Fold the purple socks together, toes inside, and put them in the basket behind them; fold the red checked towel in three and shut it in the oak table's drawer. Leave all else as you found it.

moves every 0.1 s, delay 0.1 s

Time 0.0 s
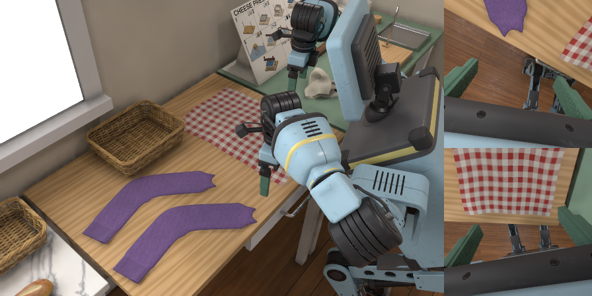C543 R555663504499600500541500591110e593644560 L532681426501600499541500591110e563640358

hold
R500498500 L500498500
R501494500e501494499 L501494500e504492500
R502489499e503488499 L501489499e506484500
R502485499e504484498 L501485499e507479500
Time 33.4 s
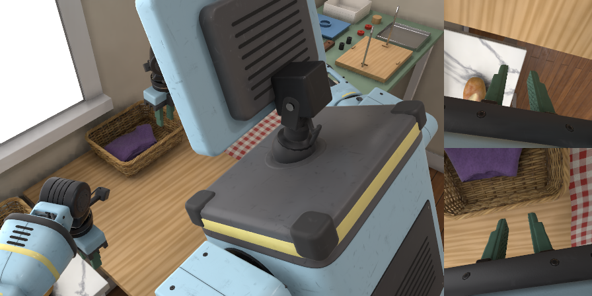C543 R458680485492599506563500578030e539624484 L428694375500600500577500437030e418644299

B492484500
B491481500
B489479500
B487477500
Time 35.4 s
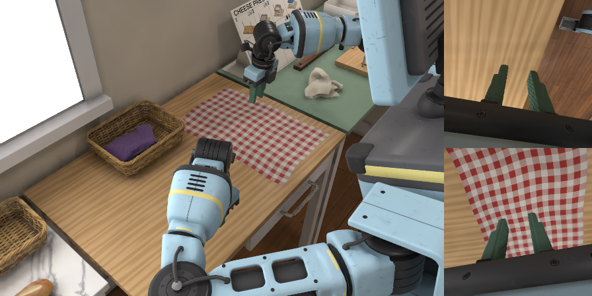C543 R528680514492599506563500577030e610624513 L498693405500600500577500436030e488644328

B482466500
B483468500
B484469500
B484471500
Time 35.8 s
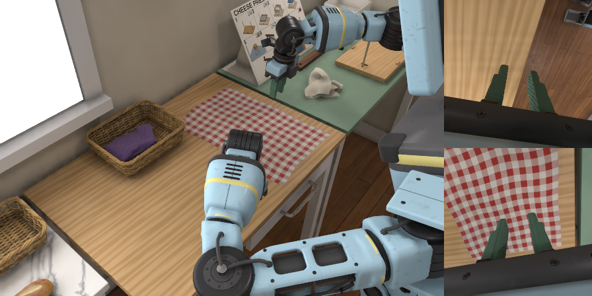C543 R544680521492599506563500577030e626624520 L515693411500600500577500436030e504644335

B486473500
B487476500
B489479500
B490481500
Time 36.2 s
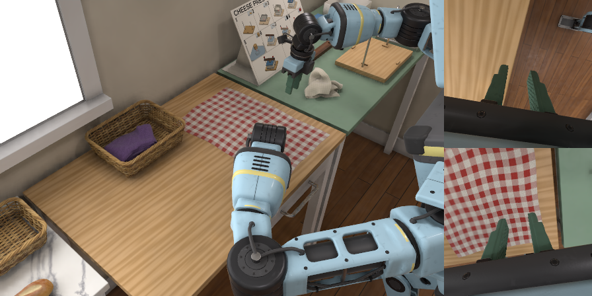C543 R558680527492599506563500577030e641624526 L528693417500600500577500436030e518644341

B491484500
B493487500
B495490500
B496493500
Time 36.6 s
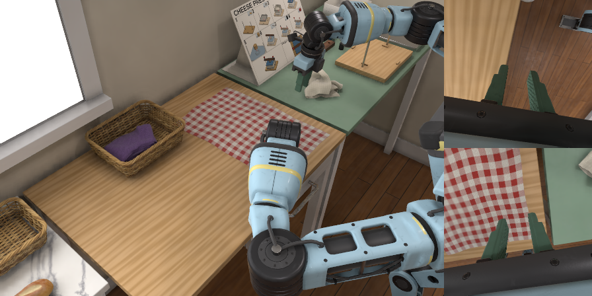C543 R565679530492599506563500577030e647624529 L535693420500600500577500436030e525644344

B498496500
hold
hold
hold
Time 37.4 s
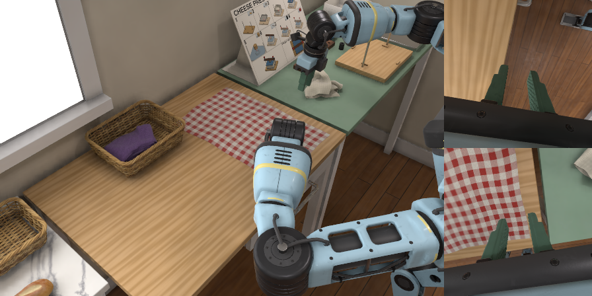C543 R566680530492599507567500574033e648623529 L539694422498600501577502436030e526644346

R503501501499518499500 L534508526506500507500
R503501501499518499500 L534509526506500507500
R503501500499519499500 L533511526506500507500
R503501500499519499505 L532512527506500507500
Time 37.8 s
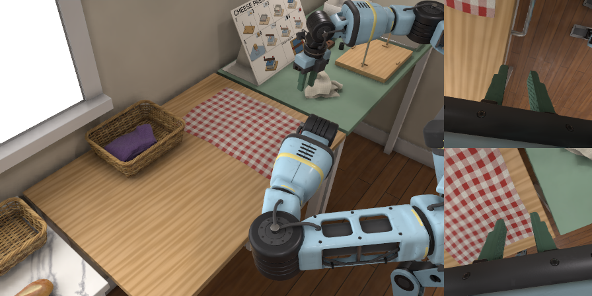C543 R568680530495600507583500556036e647623529 L552697433489599509576515437030e525648356

R503501501499518499500 L531513527506500507500e506511539
R503501501499518499503 L530515527506500507500
R502501500499518500500 L527519527506500507500
R502501500499518500503 L525522526506500507500
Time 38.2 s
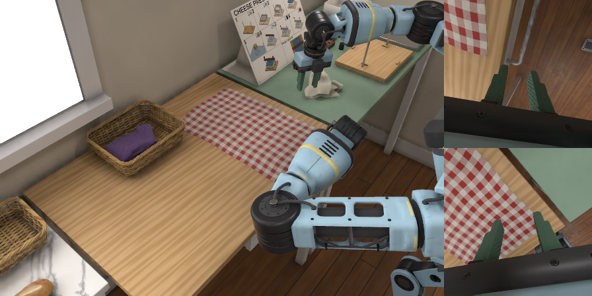C543 R569681531498600506596500527044e647623529 L567705446477595519574530440030e529656377

R503501500499518500500 L520526525505500506500
R503501501499518499500 L515530524504500505500
R502501501499516499500 L508530519
R501500500499513500503 L502527514
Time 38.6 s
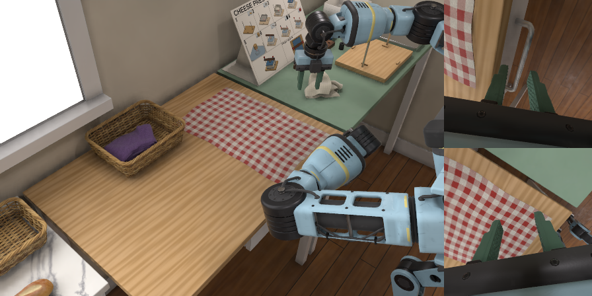C543 R570681531500600505600500503047e647624529 L573716456470592524571539442030e534662387

R501500499499510500500 L498521509
R502500500500507500500 L497515505e501503500
R501500500500504500500 L498508502
L499502501
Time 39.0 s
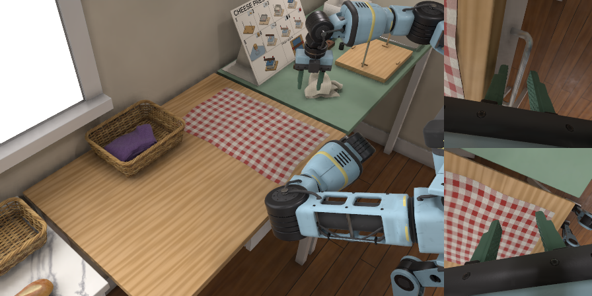C543 R571681531500600504599500488050e647624529 L573724460470592524571539442030e537666389

hold
hold
L499512500
L498524501
L497527503
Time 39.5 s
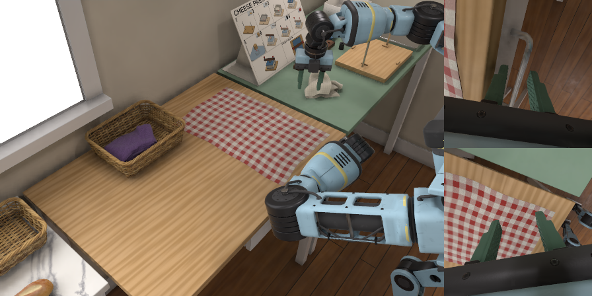C543 R571681531500600504599500488050e647624529 L572728460470592524571539442030e538669389

L495523504
L496518503
L497512503501500500470
L499506501
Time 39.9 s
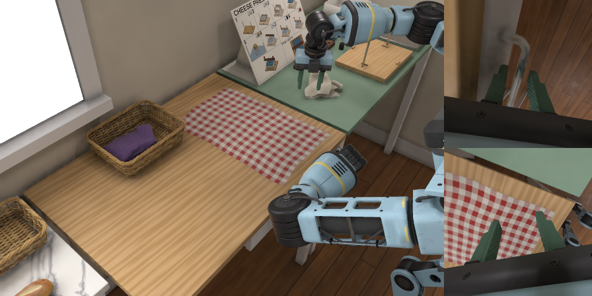C543 R571681531501600504599500488050e647624529 L570737461470592524571539442030e540672388

R500500500500501500500 L503502497
R500500500500506500500 L517500485499500499500e501502499
R500500500499512500500 L532501472498500498500e503507497
R501500499499514500500 L540501466498500498500e506512497
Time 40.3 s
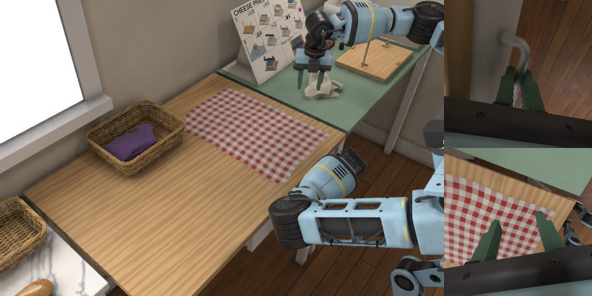C543 R570681531501600504599500484050e647624529 L573738460470592525571539441012e540673388

R501500499499515500500 L540501466498500497500e509515498
R500500500499515501500 L540502467498499497500e510516499
R500500500499514501500 L540502468498499497500
R500499500499514500500 L541502468498500497500
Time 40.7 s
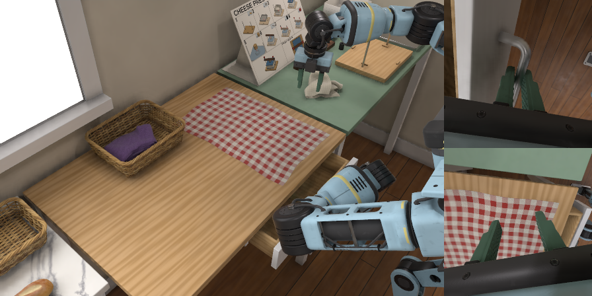C543 R570681531500600502592500460050e647624529 L591738443472593522572536441012e544680387

R500500500499515500500 L541502468498500496500
R500500500500513500500e500495499 L537502472498500496500
R501500501500510500500 L531502477
R500499501499508501500 L524502483499500497500
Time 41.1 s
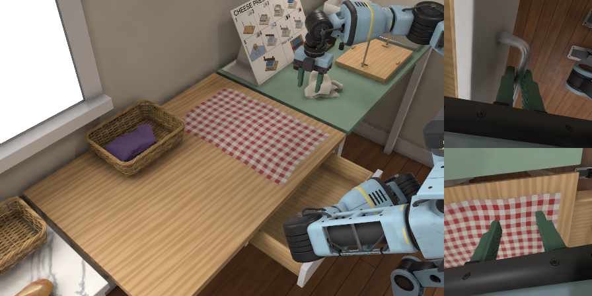C543 R571681531501600501583500444050e647623529 L605737432474595520573532440012e549686387

R500501501499506501500 L519502489
R500500500 L511502495
hold
hold
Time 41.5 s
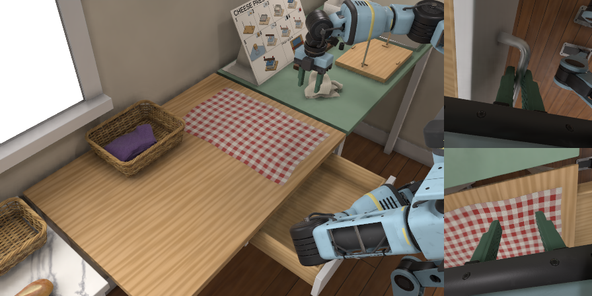C543 R570681530500600500577500437050e647623529 L612737426475595519573531439012e554690387

L504502502
L504502502500500498516
L503501502
L501496501e498497503
L502476499498499497500e494487513
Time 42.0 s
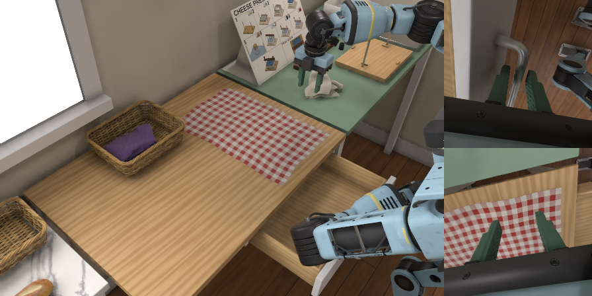C543 R571681531500600500578500437050e648623529 L613738427477595519574530439028e554690388

L503457498496500494500e488472526
L498449503495500493500e481457531
L490450509494500494500e476445526
R500500501500501500500 L481456517494500494500e471436515
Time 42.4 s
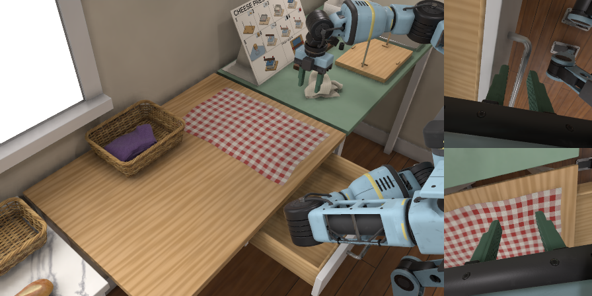C543 R571681531500600500578500437050e648623529 L613722427483598514575522438028e548679397

R500500500 L474463523495500494504e471440502
L469468527495500493500e475458488
L466471528495500493508
R499500500 L464475529495500494500
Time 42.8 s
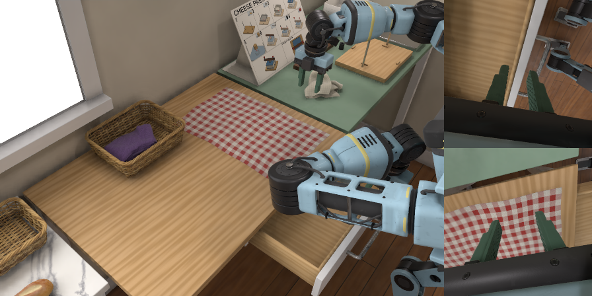C543 R571681531500600500577500436050e648623529 L600704437494600505577508436028e535653396

R498502500 L463479530496500495512
R495505501 L461483530498500497500
R492508501 L459486529499500499512
R490509500 L456489529
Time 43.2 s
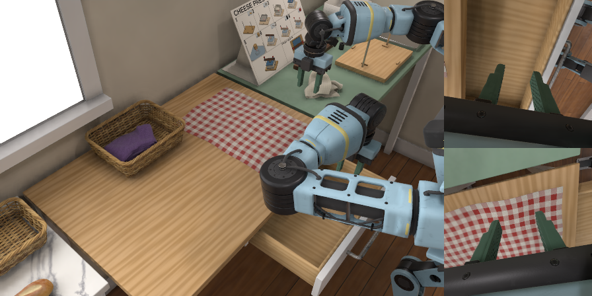C543 R569682531500600500577500436050e645624528 L583695450500600500577500436044e532647392

R490509499 L455493528501500501505
R490509500 L454496527e498490499
R490508500 L454497526
R490508500 L454498525
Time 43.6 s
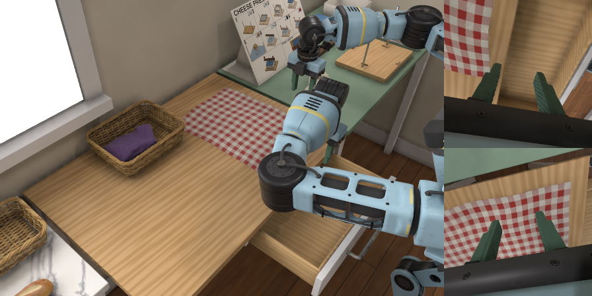C543 R565686531500600500577500436050e641627525 L563693462500600500577500436049e531643392

R490509500 L454500525
R490509501 L453502525
R490509501 L453502525
R490509500 L453503524
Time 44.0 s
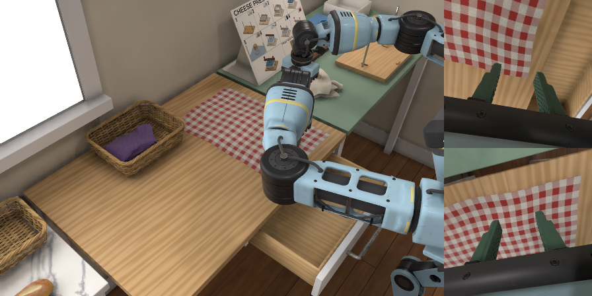C543 R561689531500600500577500436050e637629522 L545692471500600500577500436049e532642395

R490508500 L454504524e513493523
R491507500 L459504521
R493506500 L465503518
R495506500 L474503513
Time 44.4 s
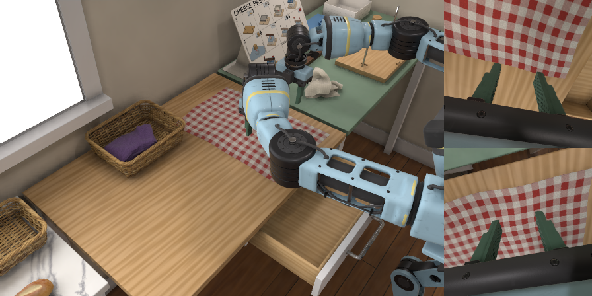C543 R556693531500600500577500436050e631632518 L523694482501600500577499436049e540639408

R496503501 L482502509
R497501500 L491502505
L497501502
R500500500
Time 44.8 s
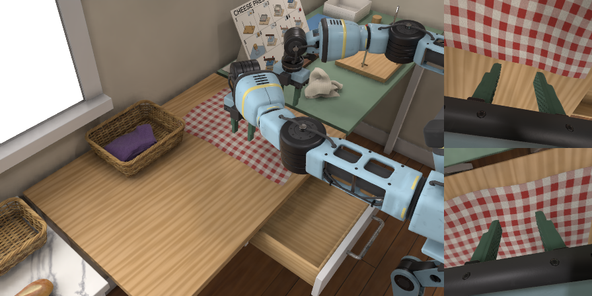C543 R555695531500600500577500436050e630632516 L516695485500600500577500436049e544639413

hold
R500502500 L501502500
R501512501500501500500 L504513499
R502525502 L507526497
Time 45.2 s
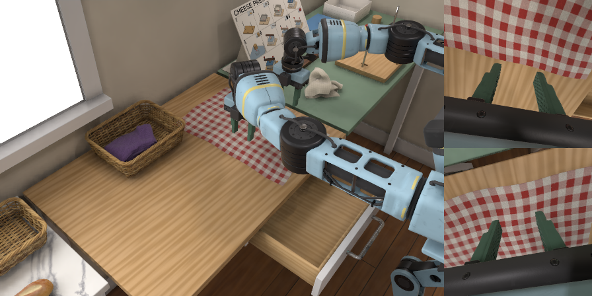C543 R555697531500600500577500436050e630634516 L517697485500600500577500436049e543640412

R503535502 L508536497500499500500
R503538502 L508539497
R503533501 L507533497
R501524501 L504524498
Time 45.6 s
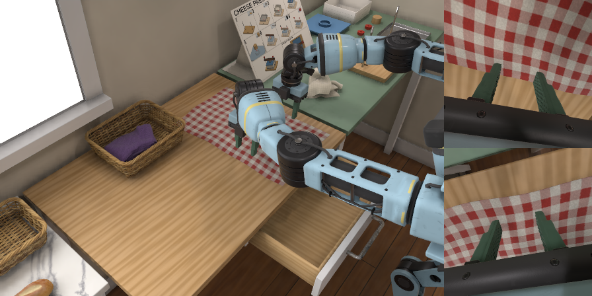C543 R556712532500600500577500436050e630642515 L521712484500600500577500437049e543649410

R500515501 L501516499
R500510500 L501511500
R501507500 L500505501
hold
